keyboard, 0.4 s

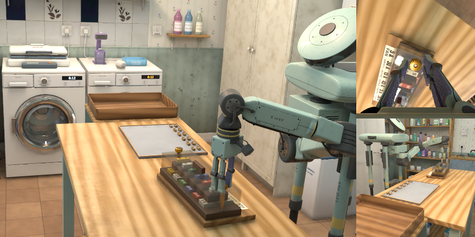R 169 583 1323, -1 100 0, -70 0 -72, 35. Base. Camera 708, 2 28 96, 100 -6 0

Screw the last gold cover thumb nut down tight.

> e30 x20
